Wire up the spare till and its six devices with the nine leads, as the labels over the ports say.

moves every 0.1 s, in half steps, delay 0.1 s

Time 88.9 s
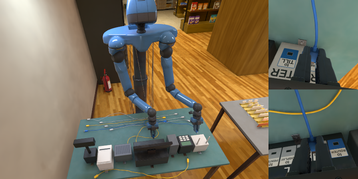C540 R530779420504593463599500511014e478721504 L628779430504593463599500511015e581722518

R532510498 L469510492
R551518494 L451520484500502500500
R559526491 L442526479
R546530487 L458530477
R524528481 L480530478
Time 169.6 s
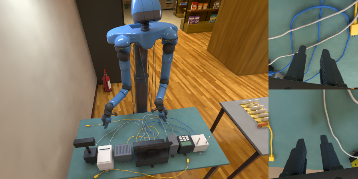C540 R413779449469593479555500417028e470726531 L566780465535593487535500594029e571726548

R392502534499532502500 L500512548500470500500
R392502534501532502500 L500514548500468500500
R394508532502530501500 L500514546502468501500
R399514531500528500500 L500514541502472501500
R412518527499526502500 L499512535500476500500
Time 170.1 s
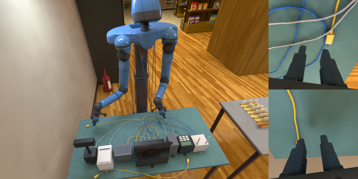C540 R387780458465593488532500405028e460725522 L566782476537593497508500600029e573726553

R430520523499522502500 L499510529500480500500
R450516516500514500500 L501506521500486500500
R470510511502508501500 L501504513500492500500
R486504505
hold
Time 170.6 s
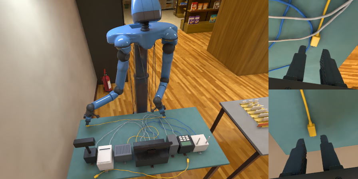C540 R367785464463593496512500401028e450723517 L565785484537593504489500599029e574726556

hold
hold
hold
R501506498500500500492 L512502501500504500492
R501512498 L526508503500508500500
R500516500 L534520503500510500500
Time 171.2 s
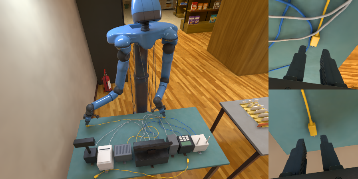C540 R366786464463593496512501401028e450722516 L566786485537593504490500599029e574726557

R500520500 L534532503500510500500
R501524498 L516536500
R501524498 L494534500
R500522500 L476520498
R500520500 L469508498
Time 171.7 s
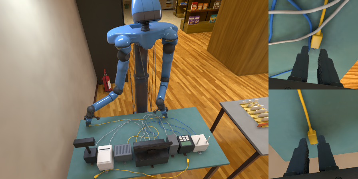C540 R366792464463593496512501401020e449722515 L572794485537593502496500600021e575726559

R500516500 L471500499
R500508500 L479500501
R502504501 L489500501
hold
L500500500
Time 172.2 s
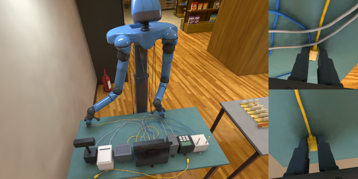C540 R366795464463593496512501401020e448722515 L566795485537593501496500600021e574726557

R500498500498500499480 L500500500500500500480
hold
hold
L500500500
R500500500
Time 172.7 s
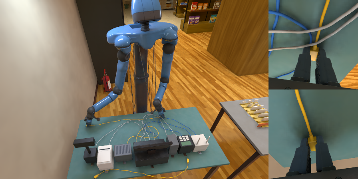C540 R366795464463593496512500401015e449722515 L565795485537593501496500600015e574726557

hold
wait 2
R503484503 L498490499502502494500
R509466506 L494476498501504488500
R521446506500496500500 L490458499501504482500
R535434499502488501500 L486444498501506473500
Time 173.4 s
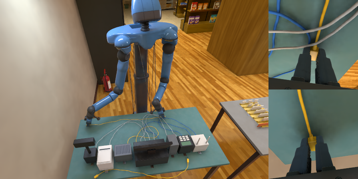C540 R367792464463593495512500401014e450723516 L565792485541591501497500600015e573726556

R555446486502478501500 L485430496500510469500
R570466471500470500500 L483422494498512468500
R564484469500472500500 L486428490496514476500
R550496476500478500500 L490442489493516486500
R542500480500480500500 L490450489492518490500
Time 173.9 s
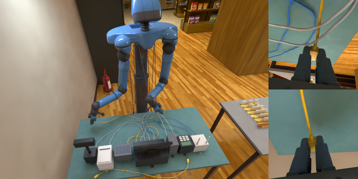C540 R382780460464593489531500405014e460725522 L561774483563578494507501600015e569726552

R542498480500482500500 L490450491493518488500
R540498480501482498500 L490450489491518487500
R542500482501482498500 L491450487491518487500
R542500480498482499500 L491450487493518488500
R545500479498480499500 L489450485495518488500
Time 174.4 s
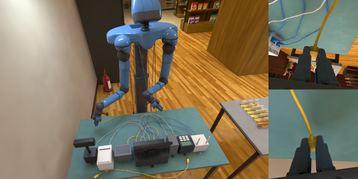C540 R394780454467593483548501412014e464726525 L558760480568569477525507597015e570726554

R559498472500474500500 L490460475501516490500
R575498466500466500500 L489474464508514492500
R582500462500464500500 L489500456513518499500
R583500460501464498500 L490522450513522507500
R583498460501464498500 L493532448512526511500
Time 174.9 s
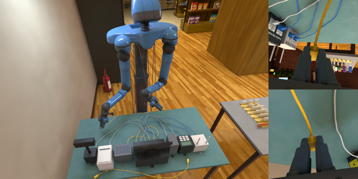C540 R411779446472593474569501428014e469726530 L555752472569565468541502591015e566725550

R584500462498464499500 L492534450509530515500
R586500465498462499500 L490534452509532515500
R584498464500462500500 L490532452509534515500
R582498462501464498500 L490532452511532513500
R584500462501464498500 L490534452511532513500
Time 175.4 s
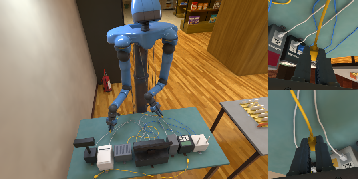C540 R432779437482593467589501454014e470726531 L553760459552575460562499579015e567725548

R584500462500464500500 L490532450512532511500
R584500462500464500500 L492532452512532511500
R584498462499464498500 L491532454513532512500
R584498464499462498500 L491532456514532510500
R583498466501462498500 L491530454514532508500
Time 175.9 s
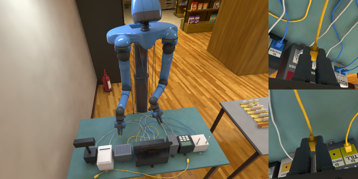C540 R458779425496593463599501490014e470726526 L550770445528586457585500553015e567724543

R581498466500466500500 L493528457513530505500
R572498469500470500500 L493524463511526505500
R556498475501474498500 L493520471511520505500
R539498485501482498500 L497514481507514504500
R525500492500490500500 L499508489504510501500
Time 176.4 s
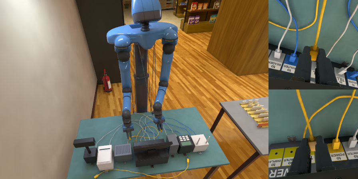C540 R478779416508593464598500521014e471725518 L548778434512592462595500530015e566721532

R511498497
L498500499
hold
R500500500
hold
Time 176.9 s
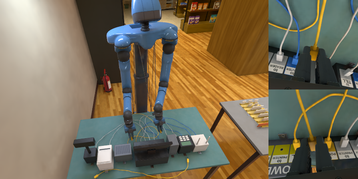C540 R482779415509593464597500525014e472725516 L548779432510593464597500526015e566721530

R500500500 B500499500
B501494498
B502484493
B503472489
R492502498500498498500 B503461485
B504452482
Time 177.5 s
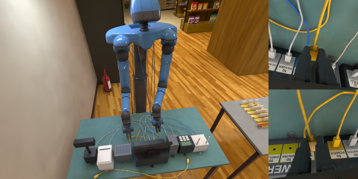C540 R474778414508593464597501523014e465725515 L540779430508593463597501524015e559721526

B505447480
B506445479
B505446479
B504449480
L504498503 B504455483
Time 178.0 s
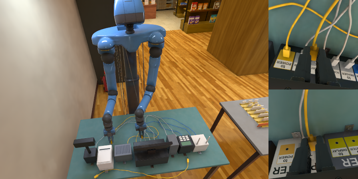C540 R434779408506593464599500516014e434725509 L501779418507593463599499516015e528721514

R502498502 B504462485
B503471488
B502481492
hold
hold
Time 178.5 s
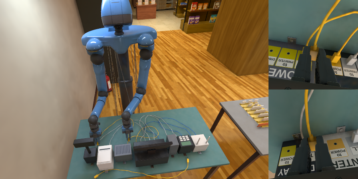C540 R407780406505593463599499511014e413725507 L474779413505593463599499511015e507721507

hold
hold
hold
hold
R510506497 L480504496 B500500500
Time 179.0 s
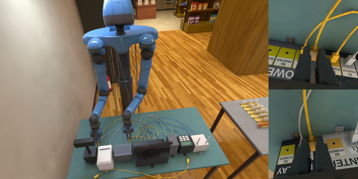C540 R409779406504593463599500511014e413725507 L476779413504593462599500511015e508721507

R530510497 L467508490
R553516496 L453512485
R561522493 L444518482
R546528485 L454524479
R522530480 L472528477
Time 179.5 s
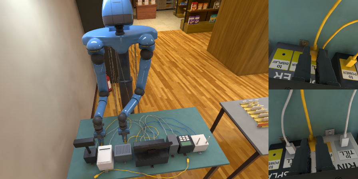C540 R418783405504593463599500511014e415725506 L466782410505593463599499511015e502717501

R508518481 L488520479
R504506484 L498506482
R504498484 L504498482
R504496484 L504496484
R502496482 L502498482
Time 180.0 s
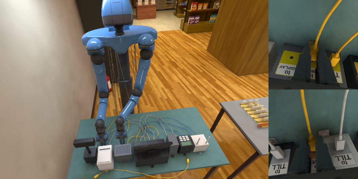C540 R421787400504593463599500511014e415723501 L462786405505593463599500511015e498713494

R503498474496500500500 L503498476
R504500466 L503500468
R504504460494500499500 L504504462494500499500
R505508454492500499500 L505506456
R505510450 L505508454492500501500
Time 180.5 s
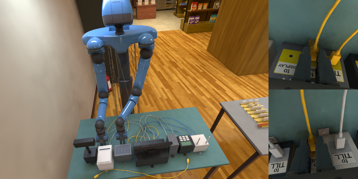C540 R421787399504593465599500511014e416722497 L463787403505593464599499511015e496709490

R505510450 L503510456
R505510450
hold
hold
hold
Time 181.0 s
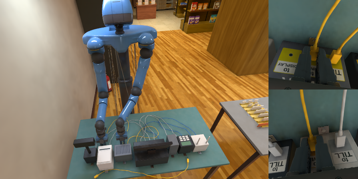C540 R421787398504593464599500511014e416721495 L463787402505593464599499511015e496708488

L505510456
hold
R507512451 L505512450
R508514447492500499500 L506512446
L506514444
L506514446
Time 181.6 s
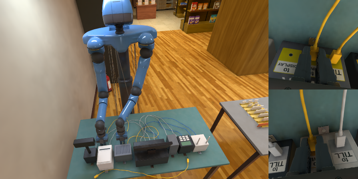C540 R421787398503593463599501510014e416721495 L463787402505593464599499511015e495707487

R505512456 L505512454
R506508466496498498500 L504508464
R504504480498500498500 L502504478494498501500
R503500492 L501500492496498502500
R502498498 L500498498
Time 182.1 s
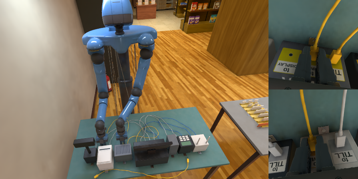C540 R421787398504593463599500511014e416722497 L463787402504593464599500511015e497710490

R504498502500498500500 L502498502498500500500
hold
hold
hold
hold
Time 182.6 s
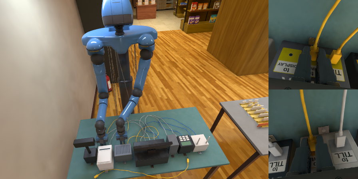C540 R421787398504593463599500511014e416723499 L463787402504593463599500510015e498711492

R502498504500500498514 L502496504500498500514
hold
hold
R502496504
hold
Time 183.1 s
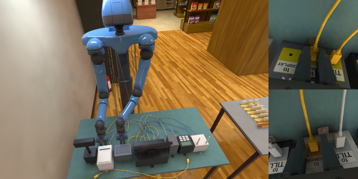C540 R421787398504593463599500511028e416723499 L463787402504593463599500511019e498711492

hold
hold
hold
hold
hold
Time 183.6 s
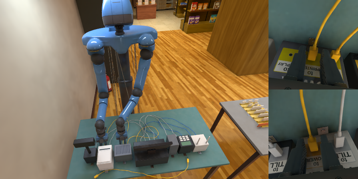C540 R421787399504593463599500511028e416723500 L463786403504593463599500511029e498712493

hold
hold
R502500500 L500500500
hold
hold
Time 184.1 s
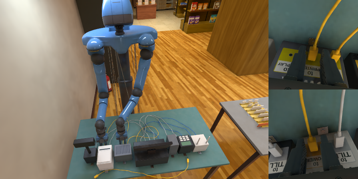C540 R422787399504593463599500511028e416723500 L463786403504593463599500511029e498712492

hold
R499484508 L500492504
R498466516 L499482510
R497446524 L498474516
R497428530 L500464520
